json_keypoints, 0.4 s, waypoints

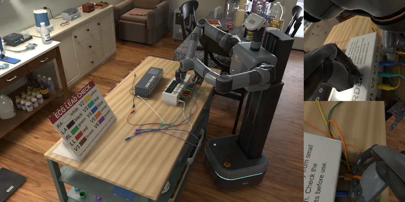R 351 -220 30, 39 13 -91, -82 -41 -40, 0, tips 16 34 107, 25 54 109, 6 45 63, -14 43 57. L 466 -193 101, -1 -1 -100, 0 100 -1, 0, tips 16 -44 122, 24 -51 124, 6 -50 124, -13 -51 121. Base. Camera 1094 1442 1129, -20 -80 -57, -97 24 0
{"right": {"points": [304.8, -235.3, 139.6, 359.5, -215.7, 34.1, 343.1, -223.9, 26.0], "thumb": [16.1, 33.6, 107.5], "index": [24.6, 54.0, 109.1], "middle": [5.6, 44.8, 62.9], "ring": [-13.6, 42.8, 56.6]}, "left": {"points": [467.2, -192.6, 220.5, 466.1, -183.4, 100.5, 466.2, -203.4, 100.6], "thumb": [15.5, -43.6, 122.1], "index": [23.8, -50.6, 124.5], "middle": [5.6, -50.0, 124.2], "ring": [-13.0, -51.4, 120.9]}, "base": [0.0, 0.0, 0.000]}

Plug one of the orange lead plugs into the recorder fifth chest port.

{"right": {"points": [313.1, -240.8, 138.5, 367.5, -221.2, 32.9, 351.1, -229.4, 24.8], "thumb": [18.2, 41.5, 104.3], "index": [23.6, 46.4, 104.7], "middle": [5.6, 44.8, 62.8], "ring": [-13.4, 42.5, 56.0]}, "left": {"points": [467.3, -191.3, 211.4, 465.8, -180.7, 91.5, 465.8, -200.7, 91.4], "thumb": [20.7, -69.2, 109.3], "index": [22.8, -34.7, 116.5], "middle": [5.6, -42.1, 120.2], "ring": [-12.9, -51.5, 120.8]}}
